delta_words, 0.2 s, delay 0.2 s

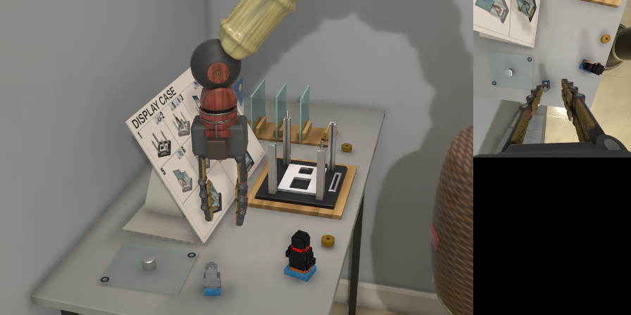R -42 635 999, 1 100 0, 99 -1 -10, 44. Base. Camera 794, -1 47 88, 100 3 0

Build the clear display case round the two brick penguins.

R left 28 down 48 near 35 ccw 6 B500500500
